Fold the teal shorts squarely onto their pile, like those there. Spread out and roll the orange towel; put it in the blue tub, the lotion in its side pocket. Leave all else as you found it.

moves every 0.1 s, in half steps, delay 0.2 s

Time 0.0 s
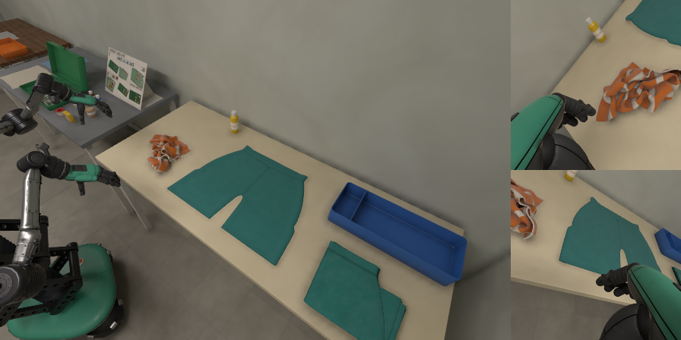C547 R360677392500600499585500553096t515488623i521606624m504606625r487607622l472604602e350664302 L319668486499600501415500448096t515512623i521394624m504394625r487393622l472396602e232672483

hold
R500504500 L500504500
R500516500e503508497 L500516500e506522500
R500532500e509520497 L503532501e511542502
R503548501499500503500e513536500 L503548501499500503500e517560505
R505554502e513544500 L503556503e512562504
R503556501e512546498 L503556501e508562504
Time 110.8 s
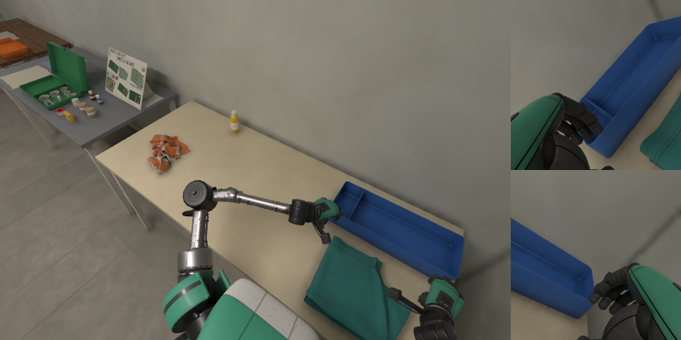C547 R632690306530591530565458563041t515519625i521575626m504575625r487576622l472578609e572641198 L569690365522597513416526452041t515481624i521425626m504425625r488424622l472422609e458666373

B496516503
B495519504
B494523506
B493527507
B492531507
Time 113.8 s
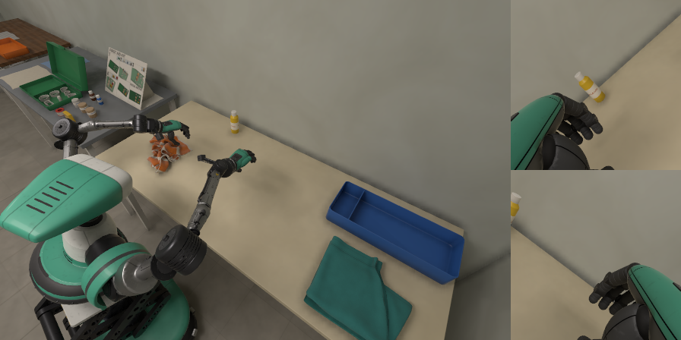C547 R484690439522591536547458577041t515519625i521575626m504575625r487576622l472578609e453641319 L409690480518597518431526432041t515481624i521425626m504425625r488424622l472422609e299666460

B484557514
B485555513
B486553513
B486551512
R502500499 B487548511
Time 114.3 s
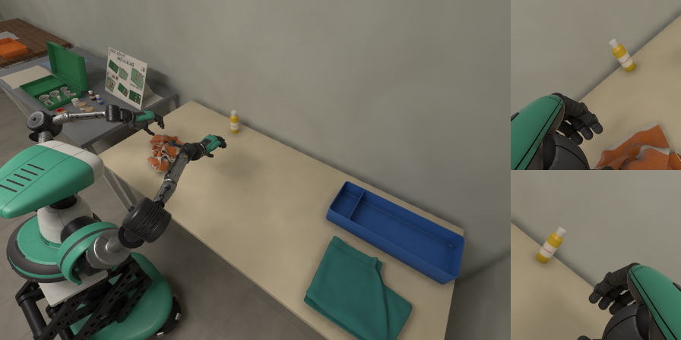C547 R452690460520591537543458580041t515519625i521575626m504575625r487576622l472578609e427641339 L375690497517597519435526429041t515481624i521425626m504425625r488424622l472422609e266666472

B488544510
B489541510
B490538510
B491535509
B492531507
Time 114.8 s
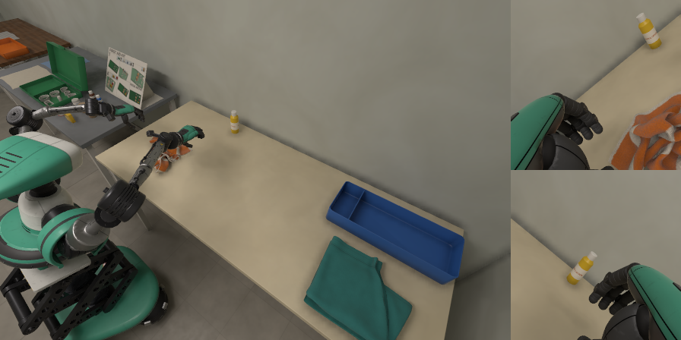C547 R427690475519591538540458581041t515519625i521575626m504575625r487576622l472578609e406641353 L348690509517597520437526426041t515481624i521425626m504425625r488424622l472422609e240666480

B492528506
B493524506
B495520505
B496516504
B497512503
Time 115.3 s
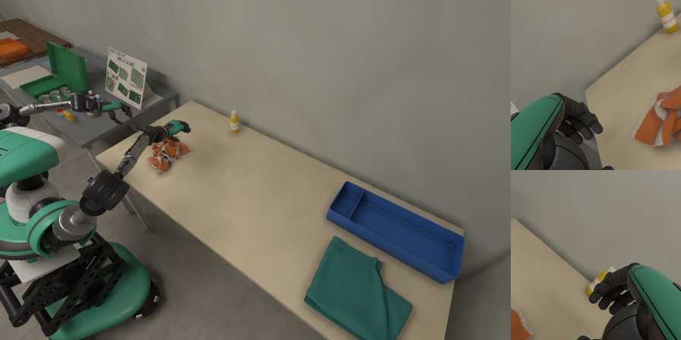C547 R411690484518591538538458582041t515519625i521575626m504575625r487576622l472578609e393641361 L331690516516597520439526425041t515481624i521425626m504425625r488424622l472422609e225666484

B498508502
hold
hold
hold
hold
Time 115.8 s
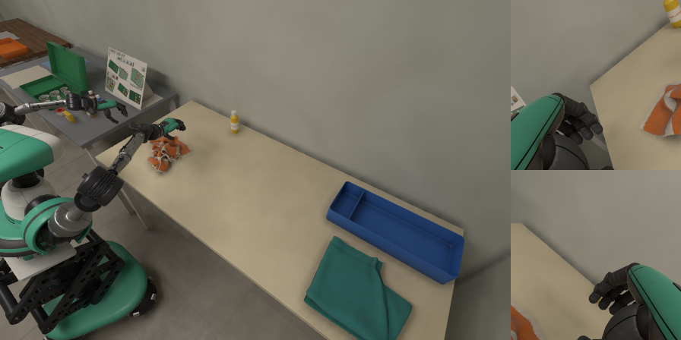C547 R407690486518591538538458582041t515519625i521575626m504575625r487576622l472578609e390641364 L327690518516597520440526425041t515481624i521425626m504425625r488424622l472422609e220666485

hold
hold
R501498497
R506496494501502502500
R513492489504506505500
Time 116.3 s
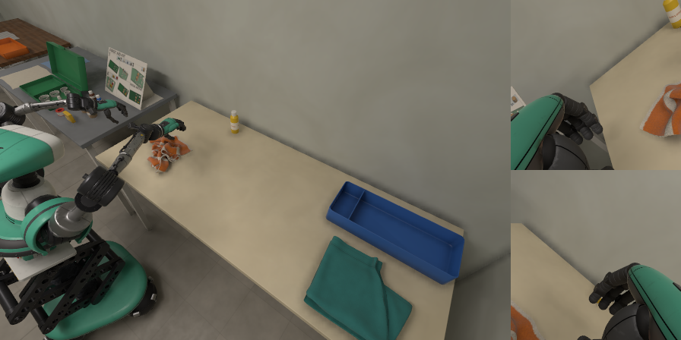C547 R407690486517591538538458582041t515519625i521575626m504575625r487576622l472578609e390641363 L327690518516597520440526425041t515481624i521425626m504425625r488424622l472422609e220666485

R523488481505508509500
R530484472508510510500
R538482463509514514500
R544480456512518517500
R547480449515520522500e511514447
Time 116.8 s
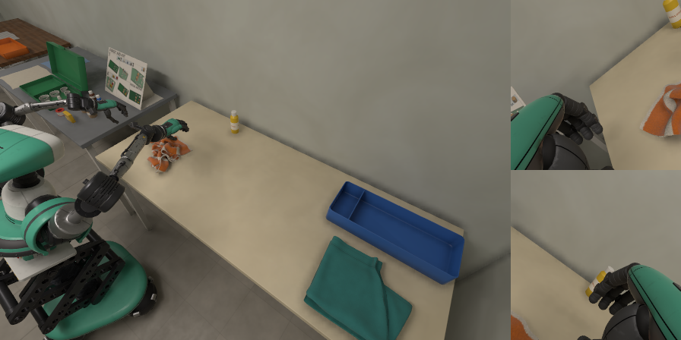C547 R413687481514590542548457577041t515519625i521575626m504575625r487576622l472578609e392642357 L327690518516597520440526425041t515481624i521425626m504425625r488424622l472422609e221666485

R550478444518520525500e510520441
R551480437519522529500e512528434
R550486433520524531500e513538431
R547488432524524536500e513546429
R541494432527522539500e513556429
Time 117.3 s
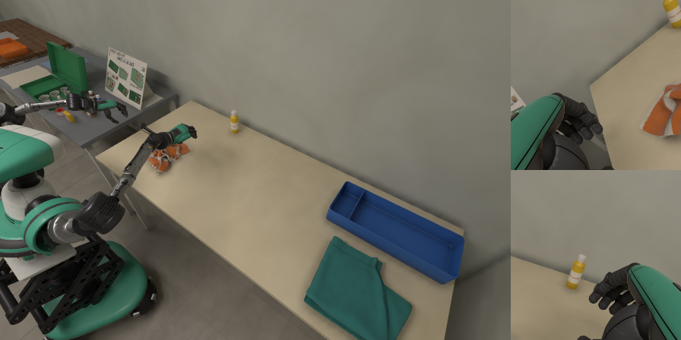C547 R426682466503584555571460558041t515519625i521575626m504575625r487576622l472578609e395649341 L327690518516597520440526425041t515481624i521425626m504425625r488424622l472422609e220665485

R534498435528520543500e511566432
R525504440530518547500e511576436
R514510446532516552500e509586443
R505512456534514553500e507594450
R494512466535510555500e507606461
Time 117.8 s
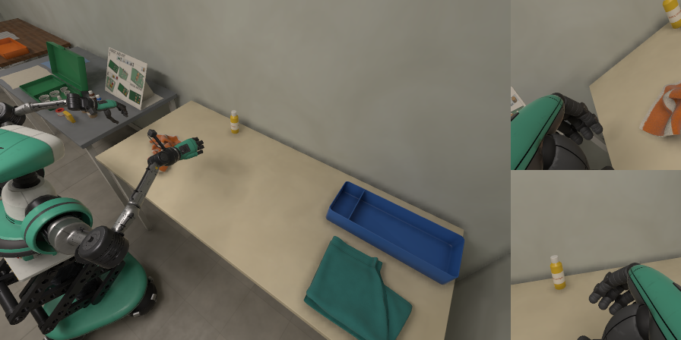C547 R433681451484563576592481535041t515519625i521575626m504575625r487576622l472578609e398667323 L327690518516597520440526425041t515481624i521425626m504425625r488424622l472422609e221666485

R485508478538504557500
R481504490539502556500e501614491
R486494503542500551500e503614509
R494476519545498543500e507610531
R503462531544498533500e510596550
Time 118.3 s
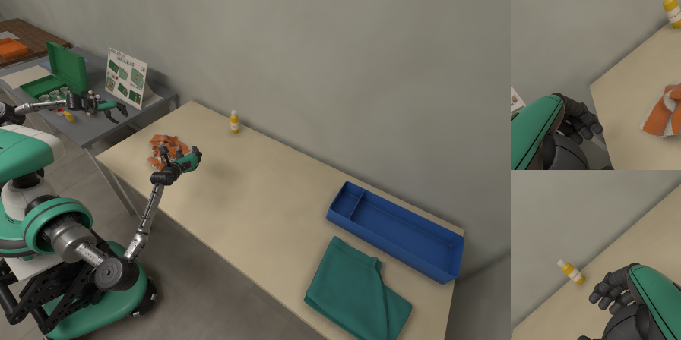C547 R429681447467521592594517530041t515519625i521575626m504575625r487576622l472578609e400696318 L327690518516597520440526425041t515481624i521425626m504425625r488424622l472422609e221666485

R507456542540498522500e513578565
R504448552538498512500e515560576
R497448561532498507500e516544584
R488450572527496503500e516528590
R480460584516494496500e514516597
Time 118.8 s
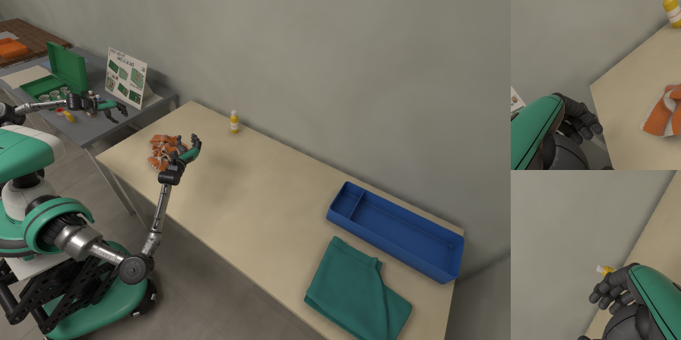C547 R429668459464482591589522540041t515519625i521575626m504575625r487576622l472578609e403715335 L327690518516597520440526425041t515481624i521425626m504425625r488424622l472422609e221666485

R474484599500496487500e512506604
R472512615481498477500
R469544626462498467500
R464572628446496456500e496470612
R458594618431494446500e489464610
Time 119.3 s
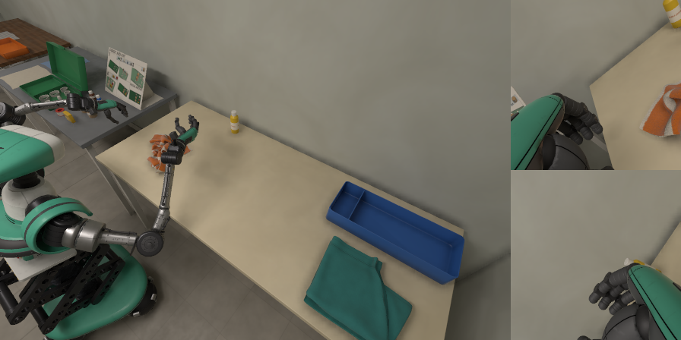C547 R422667486457493590589512544041t515519625i521575626m504575625r487576622l472578609e406715363 L327690518516597520440526425041t515481624i521425626m504425625r488424622l472422609e221666485

R455604597425490440500e484456602
R458602573425486440500e482452590
R464588547428482441500e477448578
R471574525431480446500e475448571
R476554509435480451500e473448561
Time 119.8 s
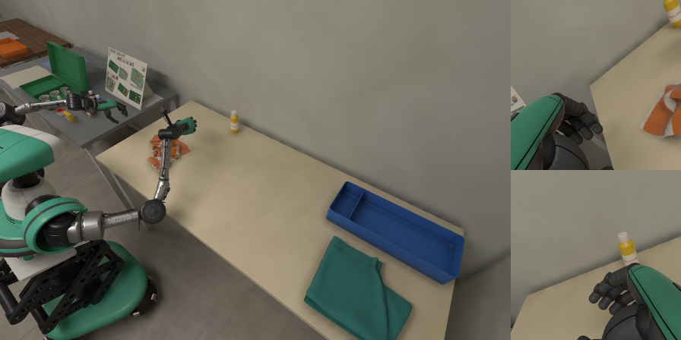C547 R411694508462565566585496552041t515519625i521575626m504575625r487576622l472578609e402704388 L327690518516597520440526425041t515481624i521425626m504425625r488424622l472422609e221666485

R480540497441482455500
R486526490448484462500
R491514486456486467500
R493506486462488471500
R495502485468492477500
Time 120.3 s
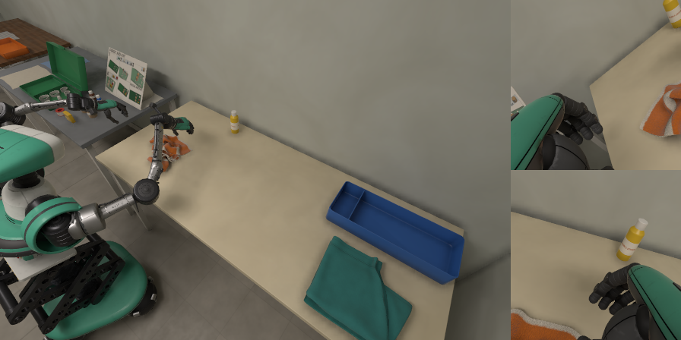C547 R407705506487597520574496567041t515519625i521575626m504575625r487576622l472578609e395692401 L327690518516597520440526425041t515481624i521425626m504425625r488424622l472422609e221666485

R497498486475494484500
R498498490483496489500
R500498494492498495500
R499498498497498497500
hold
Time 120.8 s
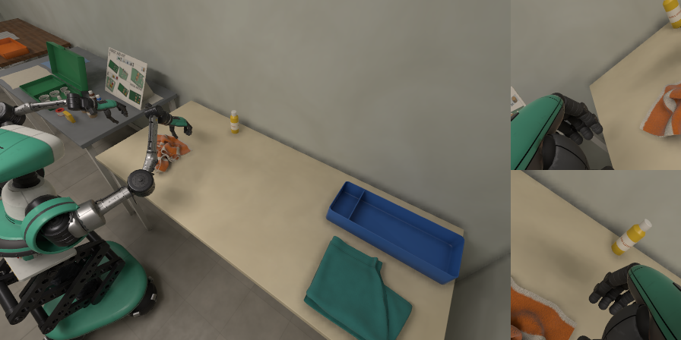C547 R407705503500600500570500572041t515519625i521575626m504575625r487576622l472578609e391687405 L327690518516597520440526425041t515481624i521425626m504425625r488424622l472422609e221666485

hold
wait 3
R499502498
hold
hold
hold
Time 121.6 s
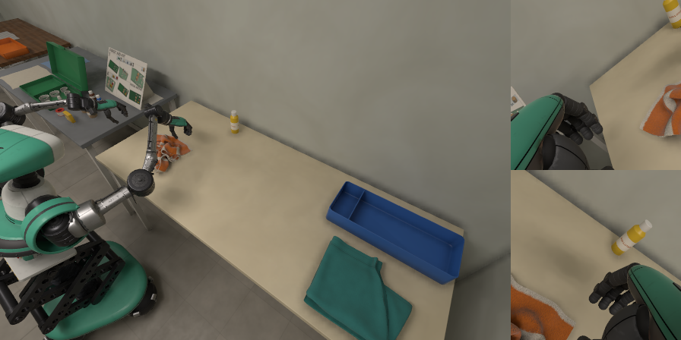C547 R407705503500600500569500572041t515519625i521575626m504575625r487576622l472578609e391687405 L327690518516597520440526425041t515481624i521425626m504425625r488424622l472422609e221666485

R500504500500498500500 L512510504498498501500
R500508500500496500500 L525522510495496504500i500499500
R500514500500494500500 L536532517493492505500
R503518501500494500500 L543536518491492505500
R502520499500492500500 L547542519491490505500
R502520499501492502500 L551544522491490505500
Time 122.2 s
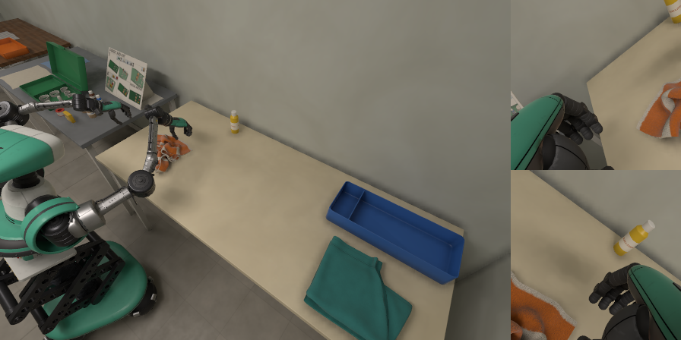C547 R407707503500600500567500574041t515519625i521575626m504575625r487576622l472578609e392689404 L333695520513598517442521421042t515481624i521425626m504425625r488424622l472422609e229664488

R502522499501490502500 L553546523489490506500e572494510
R501524502500490500500t500499500m500501500r500501500l500501500 L556548524489490506500t500501500m500499500l500499500e575494507
R500522500500490500500 L556548524491488505500e577502506
R502520499500492500500 L553546523491488505500
R502522499500492500500 L548544521491490505500
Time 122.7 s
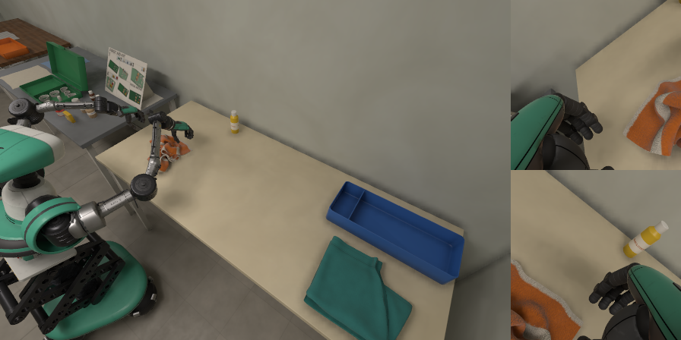C547 R407713503500600500561500579042t515518625i521575626m504576625r487576622l472578609e394692402 L346707526506599508448510415042t515482624i521425626m504424625r488424622l472422609e247663490

R500520500500492500500i500501500 L545540520493492505500r500499500
R500514500500494500500 L538532518493492505500
R500510500500496500500 L530526512495494504500
R500506500 L517514506
hold
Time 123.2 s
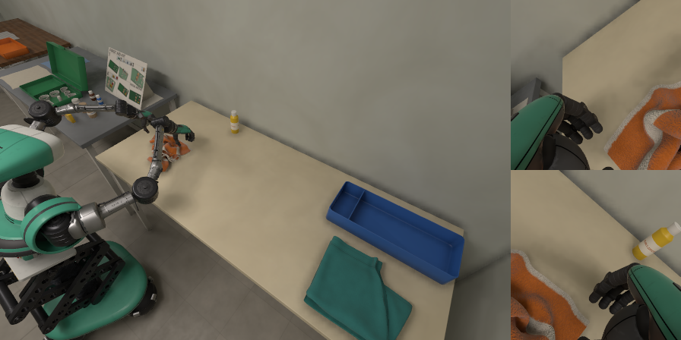C547 R408718503500600500556500583043t515518625i521576626m504576625r487577622l472579609e394695401 L358718531500600500455500411043t515482624i521425626m504424625r488424622l472422609e264668490

hold
hold
hold
R500502500 L500502500
R500518500 L500520500
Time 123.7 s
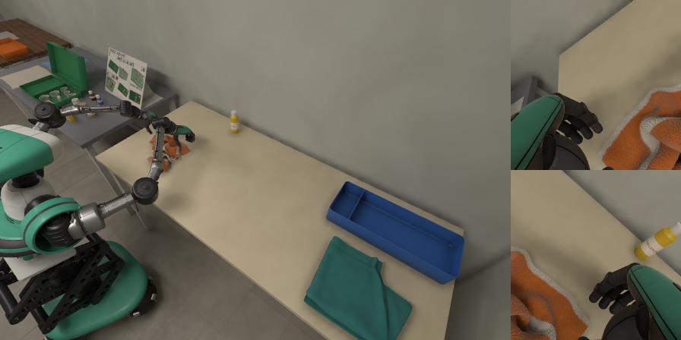C547 R408719503500600500555500583043t515518625i521576626m504576625r487577622l472579609e394695401 L359719532500600500456500410043t515482624i521425626m504424625r488423622l472422609e265668490

R499536498 L499538498
R499546498 L497546499
R499542496 L497540499
R497532497 L499532498
R497522497 L499524498
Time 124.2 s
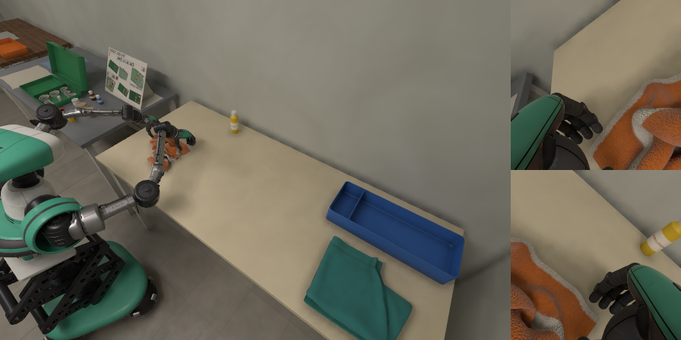C547 R407727503500600500555500583043t515518625i521576626m504576625r487577622l472579609e395700399 L359727532500600500456500410043t515482624i521425626m504424625r488423622l472422609e264672491

R499516496 L499516498
R499510498 L500508500
R500506500 L499506498i500499500
R498506501 L499508498
R500506500 Li500499499
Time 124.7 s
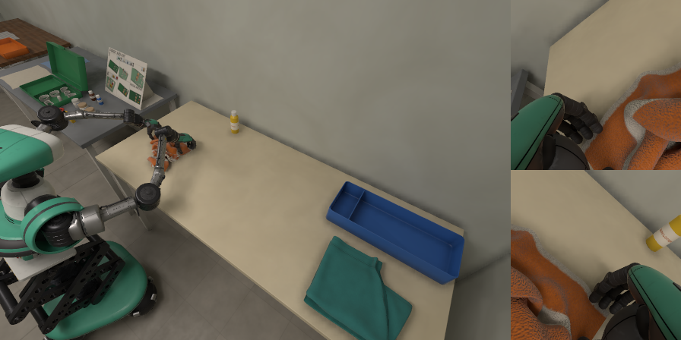C547 R407731502500600500555500583043t515518625i521576626m504576625r487577622l472579609e395702399 L359731531500600500456500410043t515482624i521425626m504424625r488423622l472422609e265673492

R500506500
R500508500 Lt501501500
R500508500
Rt500499500i499500499 L500508500
hold
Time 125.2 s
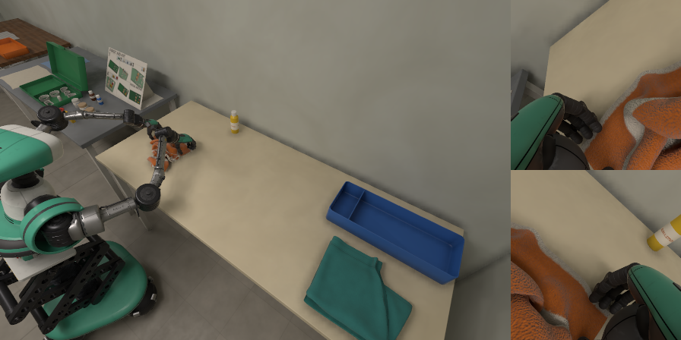C547 R407732502500600500555500583043t515518624i521576625m504576625r487577622l472579609e395702398 L359731531500600501456501410044t515482624i521424625m504424625r488423622l472422609e265673492

R500508500 Li500500501
Rt500502500i500498500m500498500r500498500l500498500 Lt500499500i500501501m500502500r500502500l500502500
Rt501511499i500496500r500495500l500495500 Lt501493499i500502500r500505500l500505500
Rt502523495i500490499m500494499l500495500 Lt502479496i500510498m500506499l500505500
Rt503530491i500485497m500492498r500495500l500496500 Lt503468491i499516497m500509498r500504500l500504500
R501508502t501519494m500492499r500495500l500495500 Lt503470490i499517496m500510498r500504500l500504500
Rt500504499i500495499r500494500l500494500 Lt501486495i500510498m500508499r500506500l500506500
R499506498t499495503i500499501m500498501r500495500l500494500 L499504498t499500501i500504500m500504500r500507500l500507500
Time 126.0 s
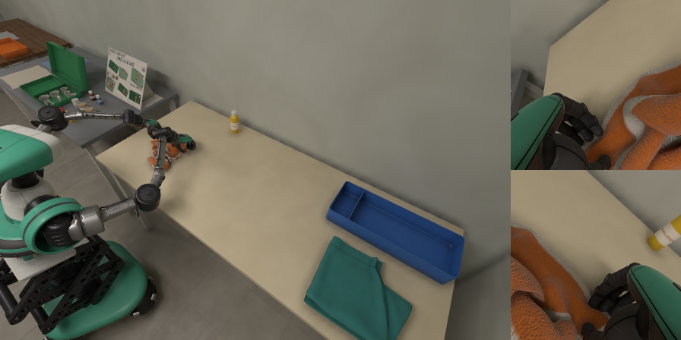C547 R407733502500600500555500583009t517543619i520564623m504569623r487570622l472573609e395703398 L359732532500600501456501410008t517457619i521436623m504432624r488429622l472427609e265674492

Rt498493503i500500501r500496500l500496500 L499506498t499505503i500502501m500502501r500506500
Rt499493503i500501501r500497500l500497500 Lt499506503r500505499l500504500
Rt499494502r500497500l500497500 L500508500t499507503i500500501m500501501l500503500
R502510499m500500501 Lr500502500l500503500
Rt499495501i500502501m500501501r500501500l500501500 Lt499507502i500497501m500498501r500499500l500499500
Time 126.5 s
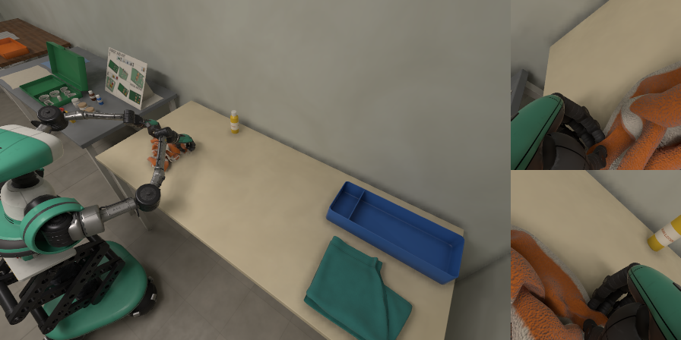C547 R407733502500600501555499583013t516536622i520564624m504566624r487563622l472565609e395703398 L359731531500600501456501410007t516459621i521439624m504437624r488438622l472436609e265674492

Rt499492502i500504501m500503501r500505500l500506500 Lt499510502i500494501m500495501r500494500l500494500
Rt499490502i501505501m500504501r500508500l501508500 Lt499513502i500492501m500494501r500491500l500491500
R500510500t500491501i501506501m500504501 Lt500512502i501492501m500494501
Rt500491501m500504501l500503500 Lt500510502i501493501m500495501
Rt500492501i500504501 Lt500508501i501494501m500496501
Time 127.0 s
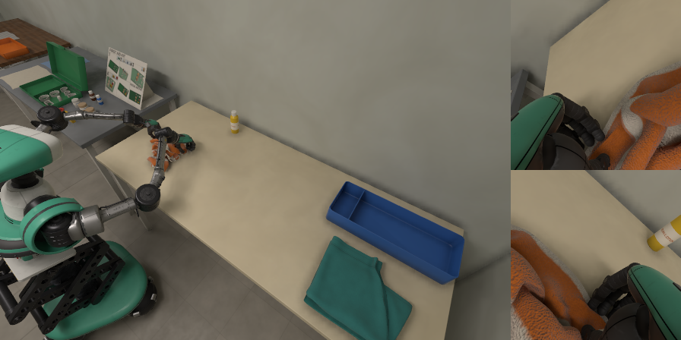C547 R407733502500600501555499583022t515530624i521566625m504567624r487568622l472570609e395703398 L359731531500600501456501410022t515470623i521434625m504433625r488432622l472430609e265674492

R502510499t500493501i500504500m500503501 Lt500507501m500497501
Rt500499501i500500501m500500501r500498500l500498500 L500510500t500502500i500500501m500501500r500502500l500502500
Rt501510498i500495499m500499500r500494500l500494500 Lt501492499i499504500r500505500l500505500
Rt502524493i499488497m500495498 Lt502481496i499509498m500504499
R501510502t503534487i499482494m500491497r500496500l500496500 L500508500t503471491i499514496m500507498r500503500
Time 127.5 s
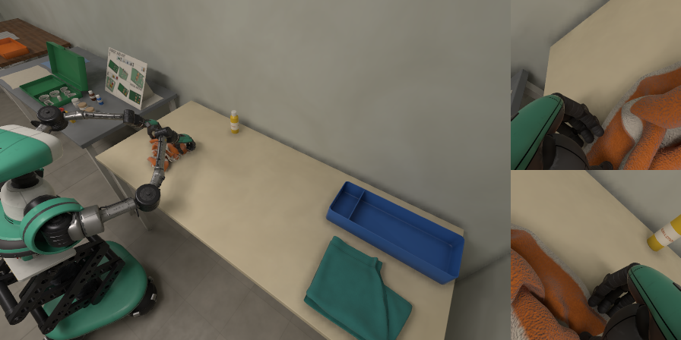C547 R407732502500600501555500583030t515524624i521569626m504569625r487569622l472571609e395703398 L359731531500600501456501410030t515475624i521431626m504430625r488431622l472429609e265674492

Rt503527488i499485495m500492498r500498500 L500508500t503473489i500515495m500508497r500503500l500503500
Rt502519491i500487496m500494499r500498500l500498500 Lt501485494i500510497m500507499r500504500l500504500
R501506497t502521489i500485495m500494499r500497500l500497500 Lt501486494i500510497
Rt502521490i500484495m500493499r500497500l500496500 L500506500i499511497m500504500r500503500l500503500
R500508500t501517492i499486496m500494499r500497500 L500508500t501489496i500510498r500503500l500503500
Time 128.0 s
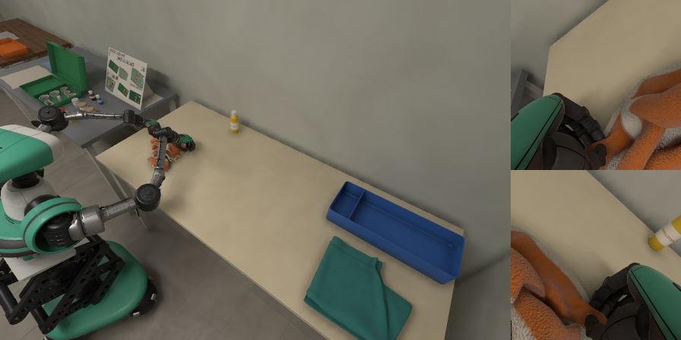C547 R407733502500600500555500583003t517543620i521561623m504562623r487563622l472565609e395703398 L359732532500600501456501410002t517456620i521439624m504439623r488438622l472436609e265674492

R500510500t500512495i499488497m501496499r500497500l500497500 Lt500495498i500507498m500502500r500503500
Rt500510497i500490498m501496500r500497500l501497500 L500510500i500507498l501502500
Rt500509497 Lt500495498r500502500
Rt500513495i500488496m500495499r500498500l500498500 Lt500491497i499509498m501503500l500501500
Rt501522489i499483493m500493497r500498500l500498500 Lt502479490i499516495m501506498
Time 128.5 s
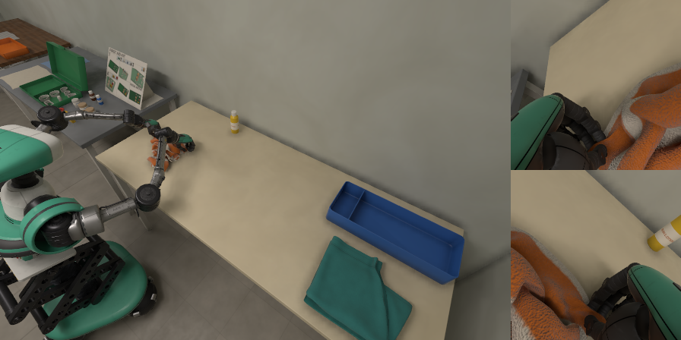C547 R407733502500600501555499583003t517542621i521560625m504560624r487558622l472559609e395703398 L359731532501600501456501410002t517457621i521439624m504440624r488442622l472440609e265674492

R500510500t502526486i499481492m500492496 Lt504470482i499521491m501509496
Rt503531481i499478490m500490495 Lt504468481i499522490m500509496r500501500l500501500
Rt503532481i499477490 Li500523490m500509496l500502500
Rm501490496 Lt505469480r500501500
Rt505532481i501476490m501489496r500499500 L498508501t507468480i504524490m501509496r500502500
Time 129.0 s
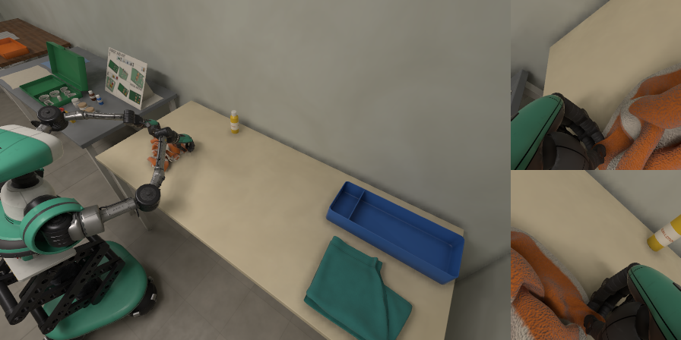C547 R407733502500600501555499583001t516543621i519560625m503559624r487556622l473557609e395703398 L359731531501600501456501410000t514455621i516439624m504442623r488443622l472441609e265674492

Rt506532480l500499500 Ll500501500
Rt505533480i502474489m501489496r500498500 L500510500
Rl500498500 Li500525490m500510496
Rt503534479m501489495
Ri498474488m501488495r500499500 Li498525489l500501500
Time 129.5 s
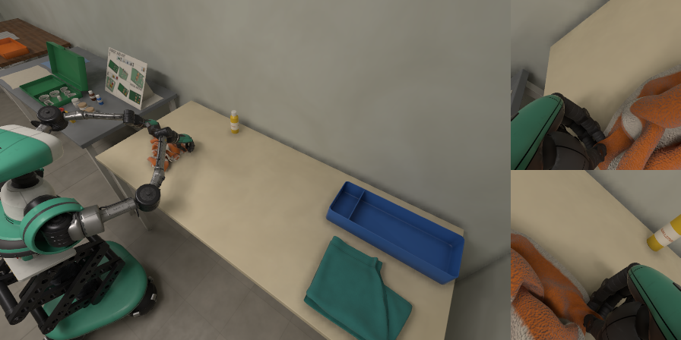C547 R407732502500600501555499583001t518543621i522560625m504558624r487554622l472556609e395703398 L359731531501600501456501410000t517455621i521439625m504443624r488445622l472443609e264674492

Rl500499500 Lt503467479m501509496r500501500
Lm501509496
hold
Li496525489
Ll500501500
R501498497500498500500 L501498502
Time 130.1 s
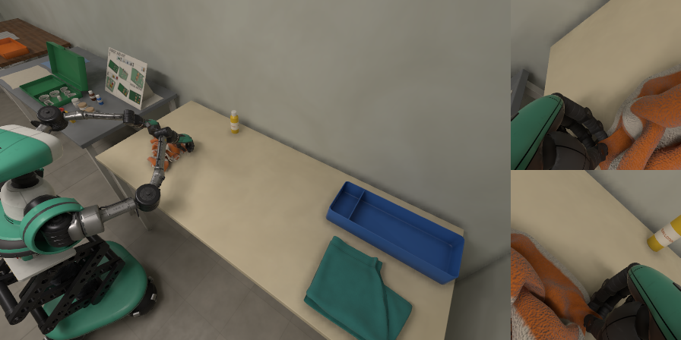C547 R407732502500600501555499583001t518543621i520560625m504558625r487553622l472554609e395703398 L359731531501600501456501410000t518455621i523440625m504444624r488446622l472444609e264674492

R501482496 L499482504500504500500
R502466495502498499500 L499464504502506499500t504466479r500501500
R500452494503498497500 L499454503504506499500i499526488m501509496
R499450492503498497500 L498452501504506499500i499527488
R500454494504498499500 L497456503504506499500m501510496l501501500
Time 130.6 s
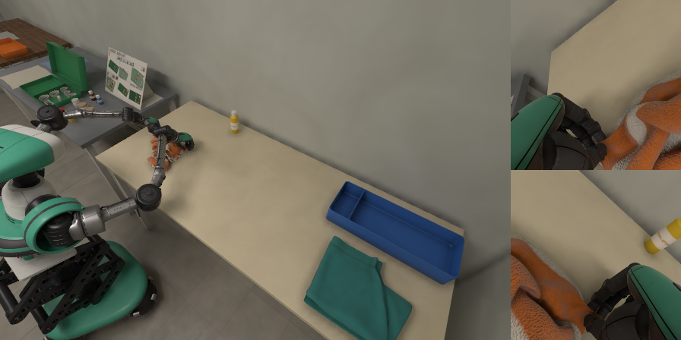C547 R407727502501600502554498584000t518543621i520560626m504557625r487553622l472554609e396701397 L359725532501600502453502412000t517455621i521439626m504444624r488447622l472445609e263672492

R499448492508498497500 L496446501507508495500
R493434488512498493500 L492432495512508491500t504466478r500501500
R491422482516498490500e510492488 L490422489514508491500i499528488e464470496
R491420480516498490500i499473488e518480479 L487420488515508488500e464468494
R491422482516498490500e518472479 L488422490515508488500
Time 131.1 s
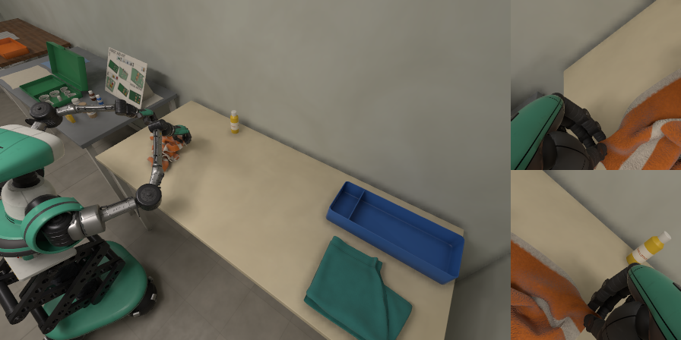C547 R406711499506599510552488585000t518544621i520561626m504558625r487553622l472554609e399698394 L358710532506599510448512416000t517455622i521439626m504445624r488448622l473446609e257667491

R494424483514498491500t503534479r500499500 L488424490514508491500t504465478i499528487m500510495l500501500
R492420484516496490500 L490420491514508491500
R491422482516498490500m500488494 L490422489515508488500
R491420482516498492500l500499500 L490422489515508488500
R491420482516498492500i496472487 L488420490515508488500e471482491
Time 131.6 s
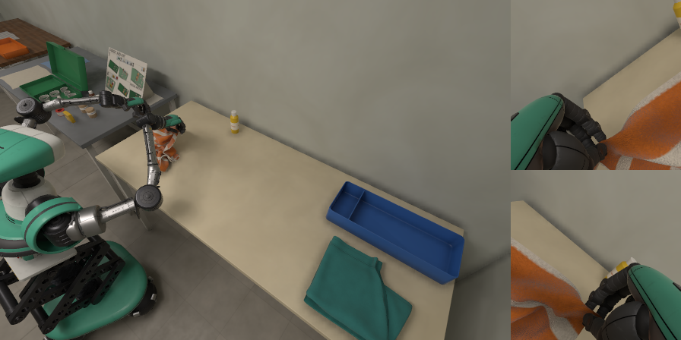C547 R405691495515596525548471583000t520544621i523561626m504558625r487552622l472554609e402692390 L355689530517596522444528422000t517454622i521439626m503445624r488448622l473447609e249662490

R491424482516498490500 L488422490516508490500e475480490
R493422481516498490500t502534479 L488422490516508490500e476486492
R492422484516498490500 L488422490513510489500e476488492
R492422484516498492500 L488422490513510489500e478488491
R486422480516498492500m502488495r500499500 L486422484515506488500e479486490
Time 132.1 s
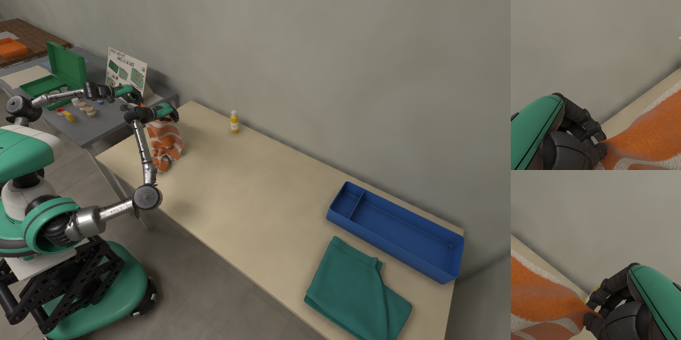C547 R403670491522590538544456578000t519545621i522561626m503557625r487552622l472553609e403686387 L353669527529590533442544431000t517454622i521439626m503445624r488448622l473447609e242657487

R482422473516498490500 L482424475515502488500e477486489
R479422467516498490500 L478422470514502486500
R477424466516500492500i497470487 L476424468512502487500e482500496
R478424468516500492500m501487494e500474489 L476422470512502487500e487502498
R476424470516500492500t502534478l500499500e498470490 L476424470513500489500e489500498
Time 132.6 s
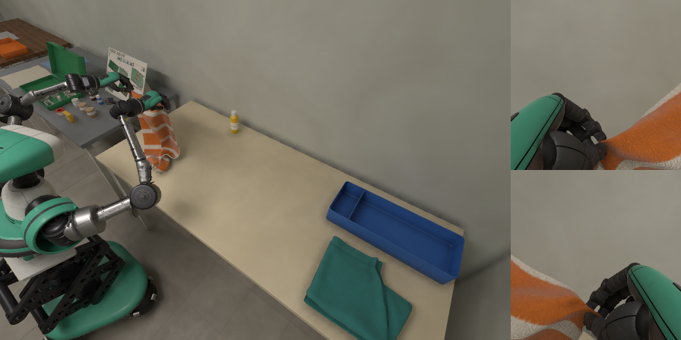C547 R399649485528581551539442572000t519545621i522562627m503557625r487551622l472553609e403681385 L348648522539581543445558440000t517454622i521438626m503445624r488448622l473447609e236655485

R478422468516498492500i497470486r500499500 L478422468513500489500e493500498
R476424468516498490500t502535478 L478424468512502487500
R478424468516500490500 L478424470512502487500i498529487
R476424470516500492500 L478422470514502486500t504466478e497494497
R476424468516500492500i498469486 L478422468515502488500r500501500e501494497
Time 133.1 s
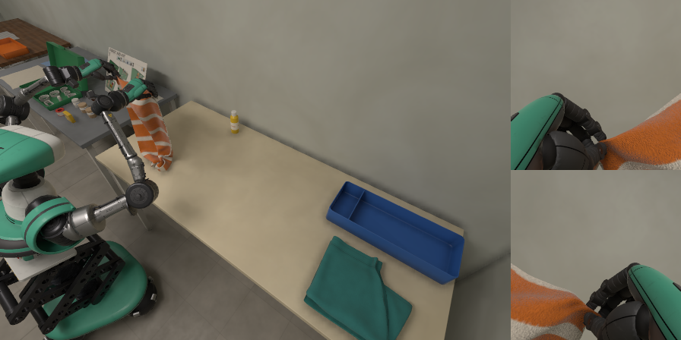C547 R393629478534571562533429563000t519545622i521562627m502557625r487550622l472552609e403674383 L343628514548571551452570448000t518454622i522438627m503445624r488448622l473447609e234654484

R478422468516500492500l500499500 L476424468513500489500e503494497
R478424468516500492500 L476424470512500487500e508496499
R478424470518498491500m502486493 L478424470512502487500
R478424470517498489500 L478424470515502488500
R478426468516500490500 L478424468515502488500e511490496
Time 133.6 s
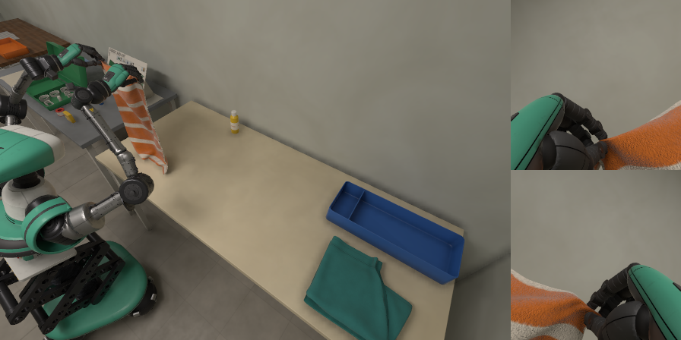C547 R388609470538558572527419552000t518546621i521562627m502557625r487550622l472552609e400666383 L337608507556559558460581457000t519453621i523438627m503445624r488449622l473447609e235653484

R483444476512500493500 L484444478509500490500m502510495e515496501
R492474490
R500496500 L500496500
hold
L499500498502500499500
